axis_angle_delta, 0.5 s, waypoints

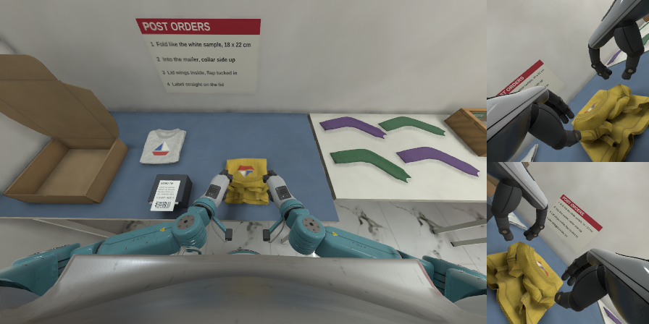R 369 -84 92, 48 12 -87, 84 22 50, 24, tips 15 27 124, 21 66 125, 4 66 125. L 369 62 92, 48 -13 -87, -84 23 -50, 24, tips 15 -27 124, 21 -66 125, 4 -67 125. Base. Camera 117 1 619, 56 1 -83, 1 -100 0

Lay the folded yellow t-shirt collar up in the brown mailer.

right position: 7.3 1.5 0.1; rotation: -0.31 0.84 0.45 29.1; gripper: 2.4; thumb: 0.0 0.0 0.0; index: 0.0 0.0 0.0; middle: 0.0 0.0 0.0
left position: 7.4 -1.4 0.0; rotation: 0.35 0.83 -0.44 28.8; gripper: 2.4; thumb: 0.0 0.0 0.0; index: 0.0 0.0 0.0; middle: 0.0 0.0 0.0
base: 0.0 0.0 0.0
